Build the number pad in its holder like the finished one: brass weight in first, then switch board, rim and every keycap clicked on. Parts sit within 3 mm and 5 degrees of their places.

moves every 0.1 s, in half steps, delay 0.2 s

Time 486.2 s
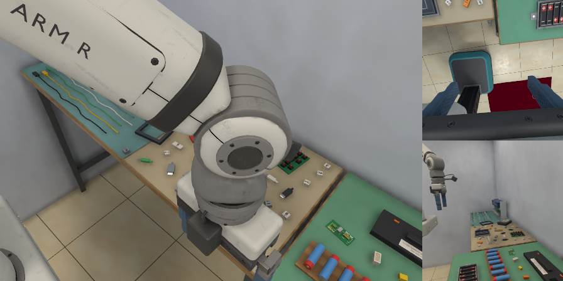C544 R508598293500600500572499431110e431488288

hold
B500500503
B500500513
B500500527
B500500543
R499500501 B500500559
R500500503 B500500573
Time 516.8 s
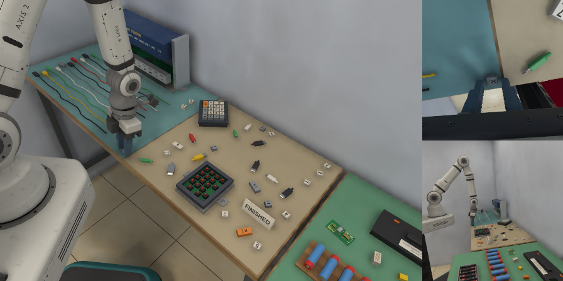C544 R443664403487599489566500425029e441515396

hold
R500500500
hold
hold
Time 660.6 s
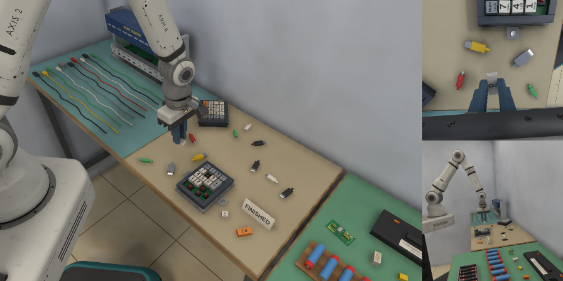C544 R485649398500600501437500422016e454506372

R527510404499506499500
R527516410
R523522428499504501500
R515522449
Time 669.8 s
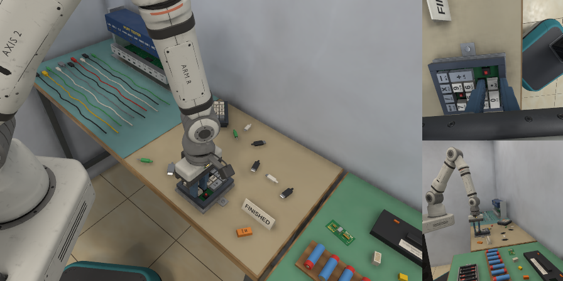C544 R499657363500600500433500426023e469511355

R500488500
hold
hold
hold
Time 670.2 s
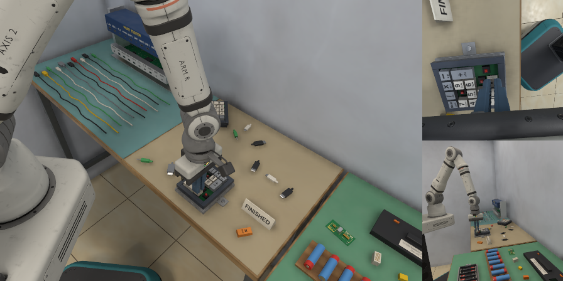C544 R499655363500600500433500426000e468510354

R500506500
R500514500
R500518500
R500518500
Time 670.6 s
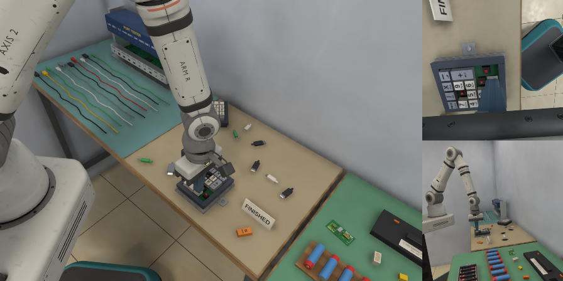C544 R499657363500600500433500426000e469511355

R500518500
hold
hold
R500508500
R499496501499500501522
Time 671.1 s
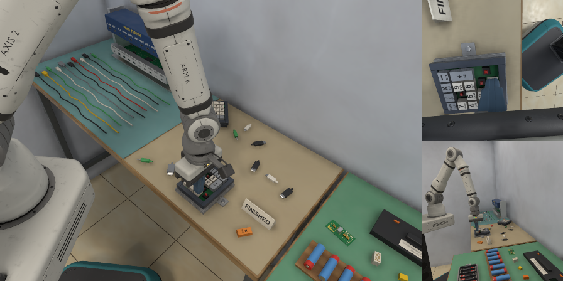C544 R499657363500600500433500426000e469511355

R498478507
R497462523500498500500
R490464559501496499500
R484476596500494500500
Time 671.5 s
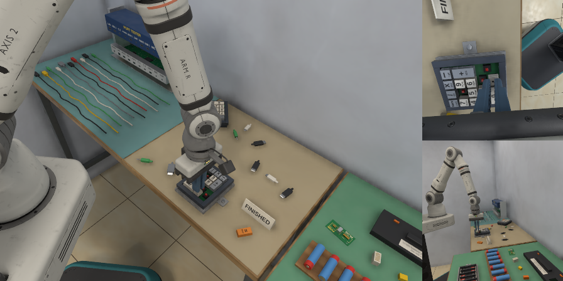C544 R499652367500600500434500425019e465508355

R479488617500492500500
R476496623500490500500
R476500623500490500500
R478500624501490501500
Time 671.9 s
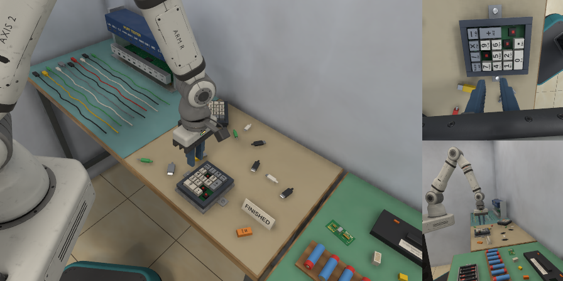C544 R495649388500600500438500422022e459508368

R478502624501490501500
R479502623501488501500
R479502623503488500500
R478504624501490499500
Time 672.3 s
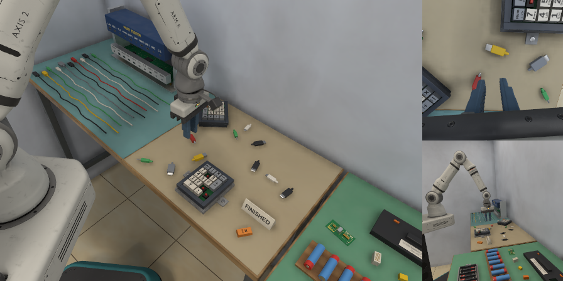C544 R491649415500600499444499417022e455512382

R476510623500490500500
R478516621501490501500
R481524616501492501500
R481528607503492500500
